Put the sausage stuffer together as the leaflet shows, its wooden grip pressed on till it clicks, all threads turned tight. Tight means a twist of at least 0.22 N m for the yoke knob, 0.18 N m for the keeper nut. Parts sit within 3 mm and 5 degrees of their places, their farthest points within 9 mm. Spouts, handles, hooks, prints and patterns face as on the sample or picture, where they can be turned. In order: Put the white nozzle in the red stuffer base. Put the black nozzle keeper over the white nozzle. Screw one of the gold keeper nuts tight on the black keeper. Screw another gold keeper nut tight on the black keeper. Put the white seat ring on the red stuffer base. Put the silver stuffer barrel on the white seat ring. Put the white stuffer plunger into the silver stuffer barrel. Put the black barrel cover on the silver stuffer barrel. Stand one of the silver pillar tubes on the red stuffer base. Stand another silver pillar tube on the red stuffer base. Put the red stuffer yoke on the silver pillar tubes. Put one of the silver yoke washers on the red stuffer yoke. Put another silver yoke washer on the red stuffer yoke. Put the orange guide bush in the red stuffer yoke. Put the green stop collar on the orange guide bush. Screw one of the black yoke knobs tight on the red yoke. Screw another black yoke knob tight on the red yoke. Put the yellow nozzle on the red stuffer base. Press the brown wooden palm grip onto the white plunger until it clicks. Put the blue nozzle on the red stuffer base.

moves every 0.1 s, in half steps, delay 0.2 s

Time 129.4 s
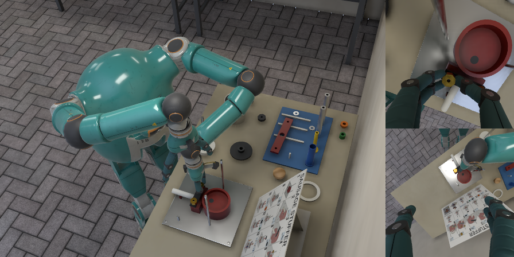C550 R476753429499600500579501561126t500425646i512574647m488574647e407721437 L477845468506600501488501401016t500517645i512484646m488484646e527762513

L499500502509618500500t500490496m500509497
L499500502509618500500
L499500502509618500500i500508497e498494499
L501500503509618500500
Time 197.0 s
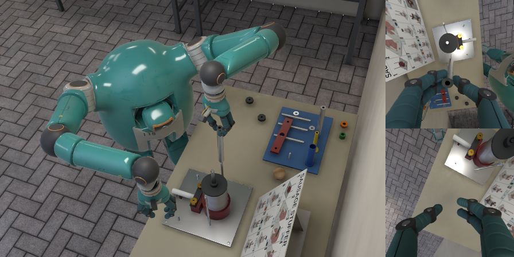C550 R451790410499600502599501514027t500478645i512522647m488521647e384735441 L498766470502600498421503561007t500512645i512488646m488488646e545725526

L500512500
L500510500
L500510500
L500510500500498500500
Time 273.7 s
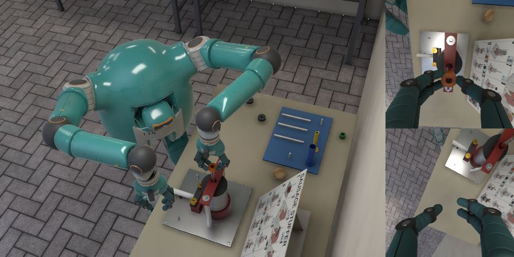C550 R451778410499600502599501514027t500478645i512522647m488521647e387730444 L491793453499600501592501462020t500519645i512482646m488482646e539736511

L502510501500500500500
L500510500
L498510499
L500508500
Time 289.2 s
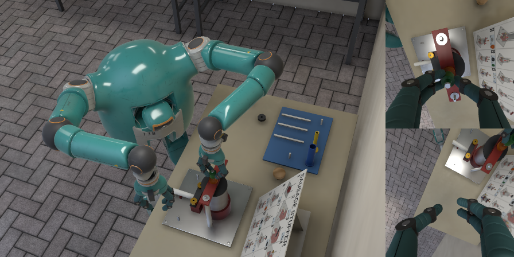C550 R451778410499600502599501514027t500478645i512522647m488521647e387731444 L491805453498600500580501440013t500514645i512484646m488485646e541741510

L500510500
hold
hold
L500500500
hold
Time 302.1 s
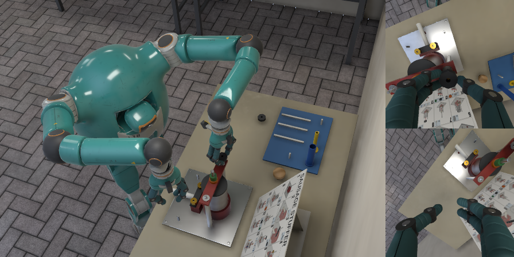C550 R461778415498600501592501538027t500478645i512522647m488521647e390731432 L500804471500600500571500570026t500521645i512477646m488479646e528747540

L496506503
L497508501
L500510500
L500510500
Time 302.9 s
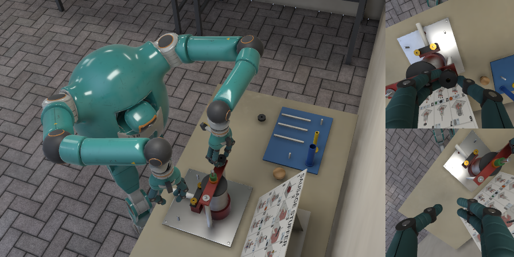C550 R461778415498600501592501538027t500478645i512522647m488521647e390731432 L499807471500600499571501570026t500521645i512477646m488479646e529748541

L499508502
L499498502
hold
hold
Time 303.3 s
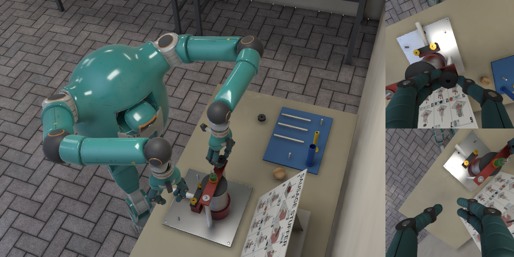C550 R461778415498600501592501538027t500478645i512522647m488521647e390730432 L499808471500600498571502571026t500521645i512477646m488479647e529749540

hold
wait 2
L500500500502548501500t500485494
L500500500503598499500t500486495i500513496m500513496
L498500499501616498500t500487495i500512496m500512496
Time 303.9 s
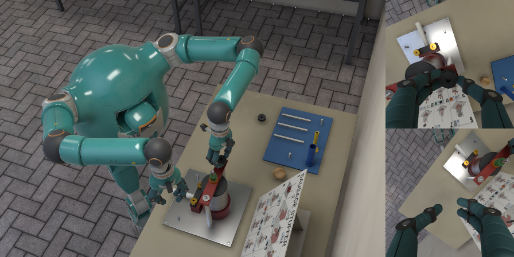C550 R461778415498600501592501538027t500478645i512522647m488521647e390731432 L499808471499600499571501571026t500521645i512477646m488479647e529748540

L498500499501620498500t500487496
L498500499501620498500t500487496i500511497m500511497
L498500499500618500500t500487496i500510497m500510497
L498500499500618500500
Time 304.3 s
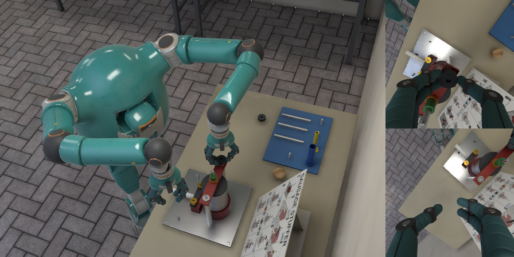C550 R461778415498600501592501538027t500478645i512522647m488521647e390731432 L499808470500600500600500499026t500522645i512478646m488479646e529751539

L498500499501620498500e498506495
L496500500501618498500m500509497
L496500500500618500500
L497500501502618501500t500488496
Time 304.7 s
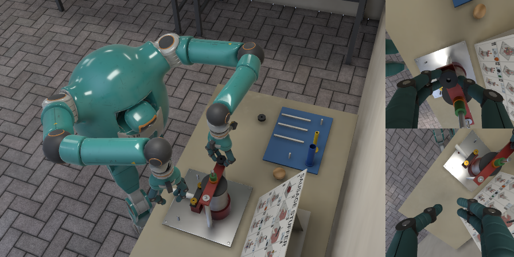C550 R461778415498600501592501538027t500478645i512522647m488521647e390730432 L498808470500600500562500421026t500522646i512478646m488479646e529754538

L497500501500616500500
L496500503500616500500
L496500503500618500500
L496500503500618500500e500504500
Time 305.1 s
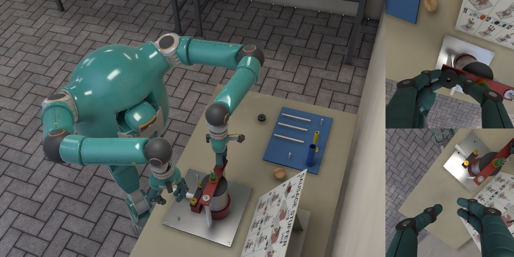C550 R461778415498600501592501538027t500478645i512522647m488521647e390730432 L498808470500600500478500402026t500522646i512478646m488479646e529756538

L496500503500618500500
L496500503500618500500
L498500504502618501500
L498500504502618501500
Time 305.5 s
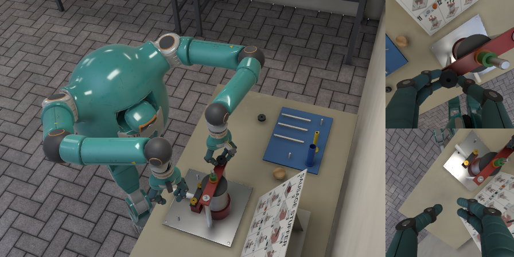C550 R461777415498600501592501538027t500478645i512522647m488521647e390730432 L497808471500600500411500455026t500522646i512478646m488479646e530758538

L498500504500616500500
L498500504500618500500
L500500504500618500500
L501500503500618500500e502502501
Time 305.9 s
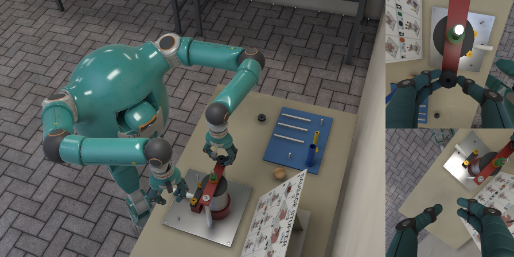C550 R461778415498600501592501538027t500478645i512522647m488521647e390730432 L498808471500600500409500541026t500521645i512477646m488479646e530760538

L501502503502618501500t500492497i500508498m500508498
L499500502502618501500t500497499i500503499m500503499
L500500500500610500500t500501500i500499500m500499500
L499502502500570500500t500502500i500498500m500498500
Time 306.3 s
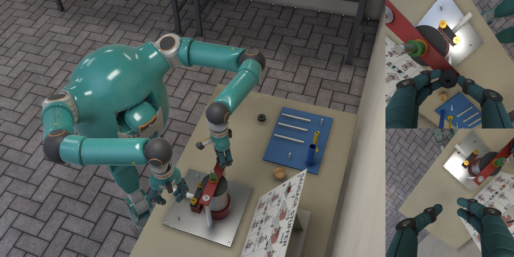C550 R461778415498600501592501538027t500478645i512522647m488521647e390731432 L498808471500600500474500597026t500521645i512477646m488478646e530761538

Lt500503500i500497500m500497500
hold
L500500500
L500500500500492500500i500502500
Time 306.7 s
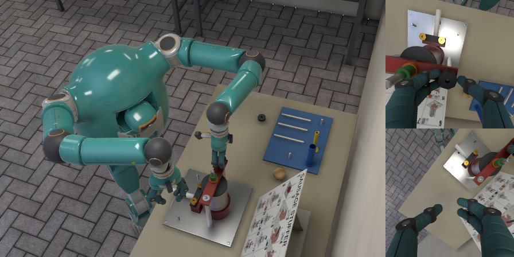C550 R461778415498600501592501538027t500478645i512522647m488521647e390730432 L498808471500600500526500597032t500523645i512474646m488475647e530763538

L500498500500452500500
L497498501500408500500
L497498501500388500500e499488502
L497500501500384500500
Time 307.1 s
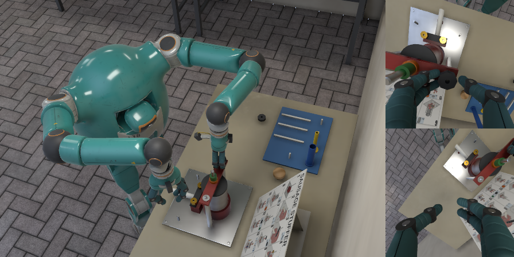C550 R461778415498600501592501538027t500478645i512522647m488521647e390731432 L498808472500600500511500599034t500525646i512474646m488474647e530763538

L498500499500382500500m500502500
L498502499500382500500
L498500499500382500500
L496500498500382500500
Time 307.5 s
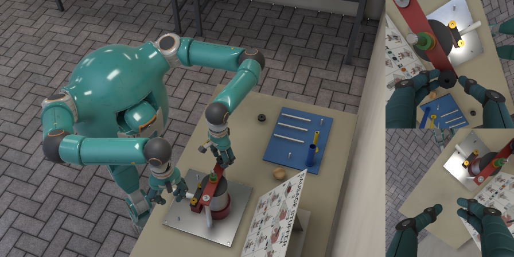C550 R461778415498600501592501538027t500478645i512522647m488521647e390730432 L497808471500600500431500573034t500525646i512474647m488474647e530761538

L498500499500384500500i500502499e498486499
L498500499500382500500m500502499
L499498497500382500500
L501498498500382500500i500503500m500501500
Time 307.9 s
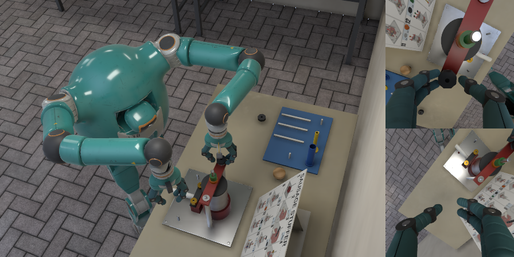C550 R461778415498600501592501538027t500478645i512522647m488521647e390730432 L497808471500600500400500493034t500525646i512474647m488474647e530759538

L501500498500382500500
L501500498500382500500
L501500498500384500500e497486501
L502500496500384500500i500501499
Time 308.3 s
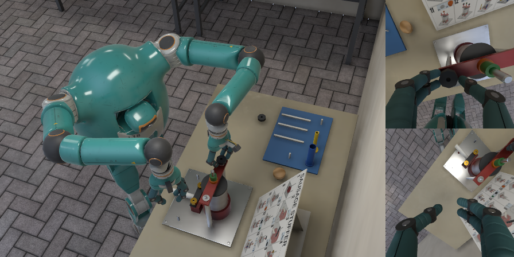C550 R461778415498600501592501538027t500478645i512522647m488521647e390730432 L497808470499600500443500418032t500525646i512476646m488475646e530757538

L504498497500384500500
L504500500500382500500
L504500500498382499500
L502500501500384500500
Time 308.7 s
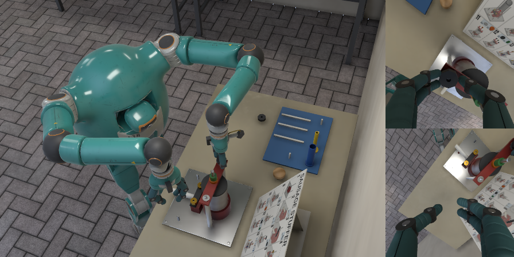C550 R461778415498600501592501538027t500478645i512522647m488521647e390730432 L498808470499600500526500404032t500525646i512476646m488475647e529755538

L502500501500382500500e498484504
L502500501500382500500i500500501
L501500503500384500500i500499501
L503500504500384500500t500496500i500498501m500504500
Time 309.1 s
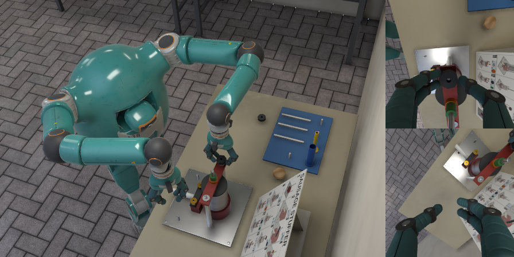C550 R461778415498600501592501538027t500478645i512522647m488521647e390730432 L498808470500600500592500460032t500525646i512476646m488475647e529752539

L502500505500382500500t500495500m500505500
L500500504500390500500t500495500m500502500
L501500503500430500500t500499500i500501500
L500500500t500496498i500505499m500506498
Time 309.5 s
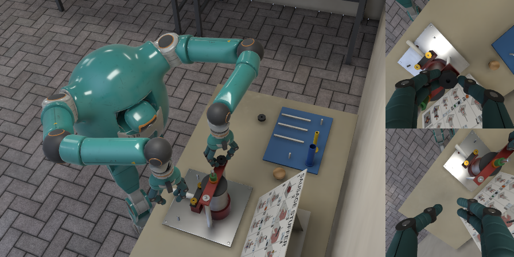C550 R461778415498600501592501538027t500478645i512522647m488521647e390730432 L499808471500600500589500545030t500522646i512475647m488476647e529750539

Lt500491497i500509498m500510497
L500500500500500500500t500489496i500510497m500511497
L500498500500508500500t500491497i500508498m500508498
L500498500500548500500t500492497i500507498
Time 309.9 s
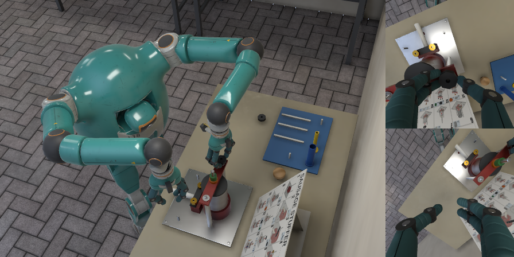C550 R461778415498600501592501538027t500478645i512522647m488521647e390730432 L499808471500600500572500570027t500521645i512476647m488477647e529749540

L501500498500594500500e501504498
L499500497500614500500
L499498497500616500500
L499498497500618500500
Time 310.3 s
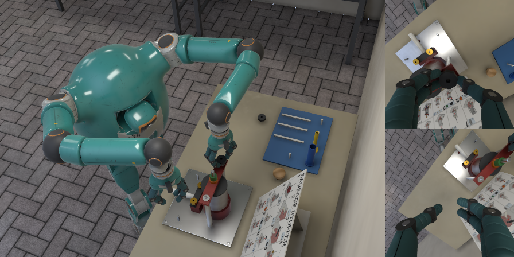C550 R461778415498600501592501538027t500478645i512522647m488521647e390730432 L499808471500600500592500540027t500521645i512476646m488478647e529750539

L497500496500618500500
L496500498500618500500
L496500498500618500500
L496500500500618500500m500506498
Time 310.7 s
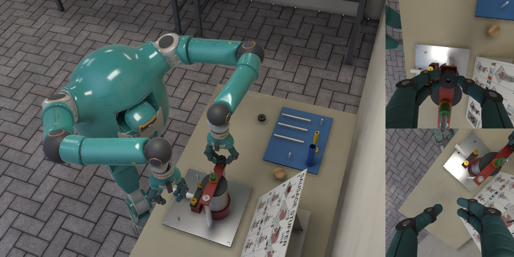C550 R461778415498600501592501538027t500478645i512522647m488521647e390730432 L499808470499600500589500455027t500521645i512476646m488478647e529753539

L496500500500618500500e499502497
L495500502500618500500t500491497m500507498
L495498502500616500500t500490497i500507498
L495500502500618500500t500488496i500508498m500508498
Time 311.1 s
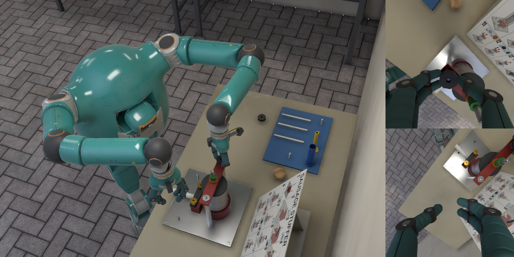C550 R461778415498600501592501538027t500478645i512522647m488521647e390731432 L498808470499600500521500402027t500521645i512476646m488478646e529755538

L494500503500618500500i500509498m500509498
L495500504500618500500
L495500504500618500500m500509497
L497500505500616500500
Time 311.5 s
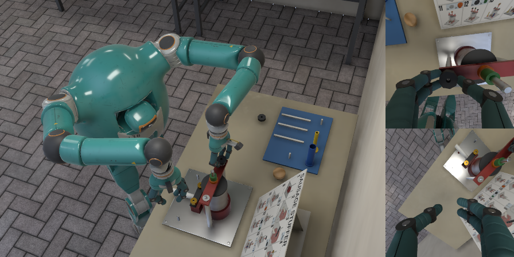C550 R461778415498600501592501538027t500478645i512522647m488521647e390731432 L497808470500600500438500421026t500521645i512476646m488478647e530757538

L497500505500618500500
L497500505500618500500e502502501
L499500506502618501500
L500500504502616501500
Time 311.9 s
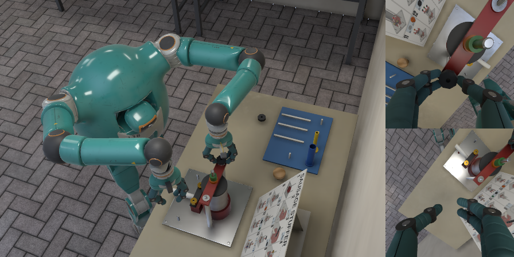C550 R461778415498600501592501538027t500478645i512522647m488521647e390731432 L497808471500600499400500498026t500520645i512476647m488478647e530760538

L500500504500618500500
L503500504500618500500
L503500504500618500500t500492497i500508498m500508498
L502500501500616500500t500497499i500503499m500503499
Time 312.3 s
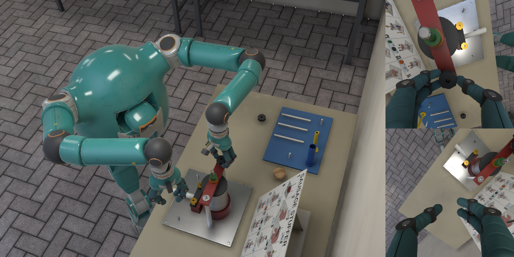C550 R461778415498600501592501538027t500478645i512522647m488521647e390731432 L498809471500600500435500576026t500520645i512476647m488478647e530761538

L502500501501610498500t500501500i500499500m500499500
L500500500501568498500t500502500i500498500m500498500
L500500500502524501500t500503500i500497500m500497500
hold
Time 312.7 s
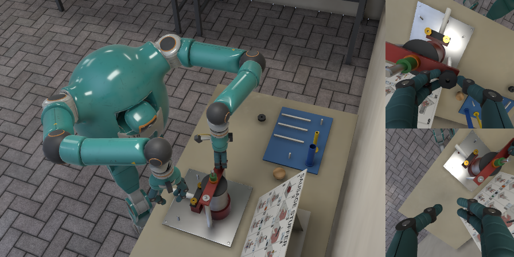C550 R461778415498600501592501538027t500478645i512522647m488521647e390731432 L498808471500600499515501599028t500521645i512475647m488477647e531763538

L500500500500500500500i500499500
L500500500500492500500i500502500
L499500502500452500500t500502500e499490502
L497500501500408500500m500501500
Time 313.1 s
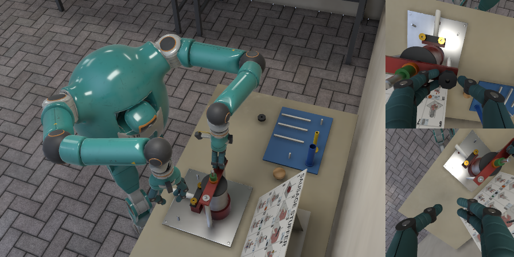C550 R461778415498600501592501538027t500478645i512522647m488521647e390731432 L498809471499600500526500597034t500524645i512472647m488474647e531763538

L497498501498386499500t500502500
L497502501500382500500
L497500501500382500500t500501500
L498500499500382500500
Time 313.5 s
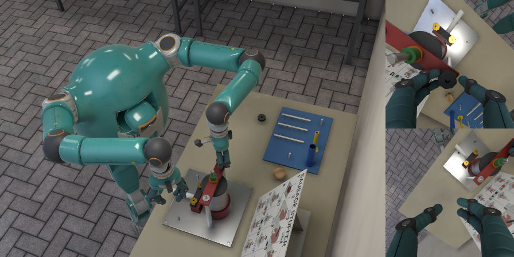C550 R461778415498600501592501538027t500478645i512522647m488521647e390731432 L498808472500600500469500595035t500526645i512474647m488473647e530761538

L496500498500384500500e498486499
L496500498500384500500
L499500497500382500500i500502499
L499498497500382500500
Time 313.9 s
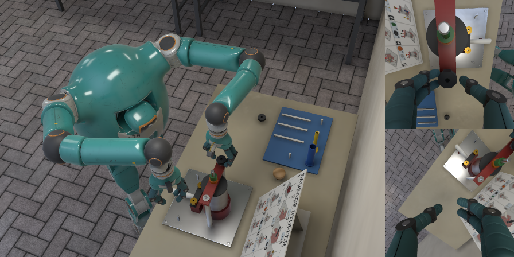C550 R461778415498600501592501538027t500478645i512522647m488521647e390731432 L497809471500600500407500536036t500526645i512473647m488474647e530760538

L499498497500382500500
L499500497500384500500
L502500496500384500500
L502500496500382500500
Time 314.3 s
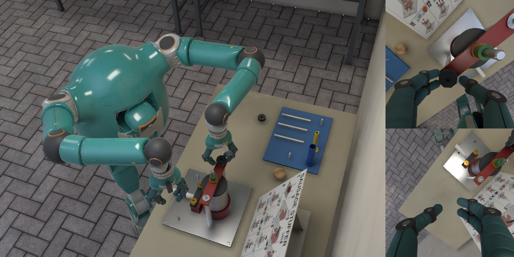C550 R461778415498600501592501538027t500478645i512522647m488521647e390731432 L497808471500600500413500451035t500526645i512474646m488474647e530758537

L503500499500382500500e497484501
L503500499500382500500
L504498497498382499500
L504500500500382500500
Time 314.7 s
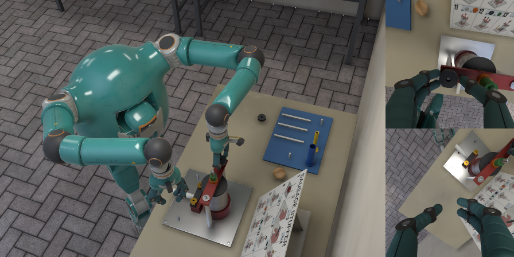C550 R461778415498600501592501538027t500478645i512522647m488521647e390731432 L497809470499600500483500402035t500526645i512475646m488474647e529756537

L504500500500384500500i500500501
L504500502500384500500
L501500503500382500500
L501500503500382500500e498484504
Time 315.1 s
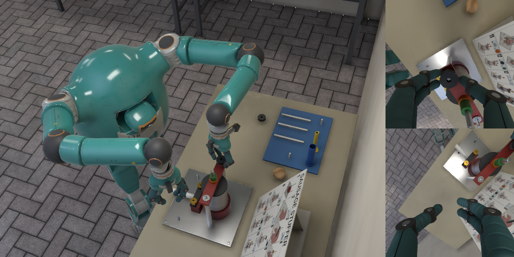C550 R461778415498600501592501538027t500478645i512522647m488521647e390731432 L498808470500600500566500424035t500526645i512475646m488474647e529754538

L503500504500384500500
L501498503500384500500t500496500i500505499m500505499
L501500503500384500500t500495500i500506499m500506499
L501500503500390500500i500506500m500502500
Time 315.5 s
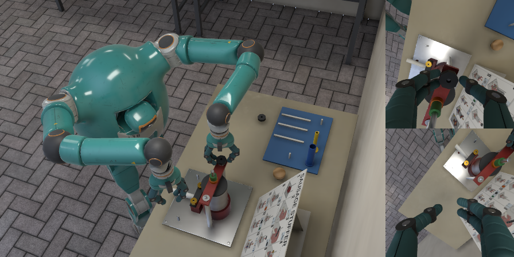C550 R461778415498600501592501538027t500478645i512522647m488521647e390731432 L499808471500600500600500503035t500526645i512475647m488474647e529751539

L502500501500432500500t500495500i500499500m500500499
L502500501500476500500t500498499i500502499m500503499
Lt500494498i500507498m500508498
Lt500490496i500511497m500512497
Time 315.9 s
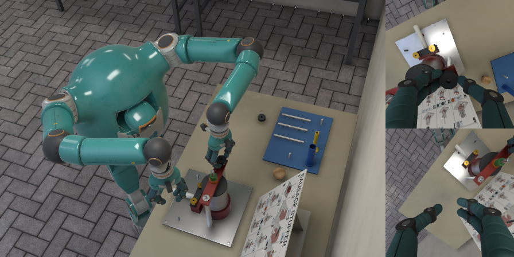C550 R461778415498600501592501538027t500478645i512522647m488521647e390731432 L498808471500600500573500569029t500522646i512478647m488475647e529750539

L503500499500508500500
L503500499500548500500
L504500497500592500500
L502500496500614500500e499506497
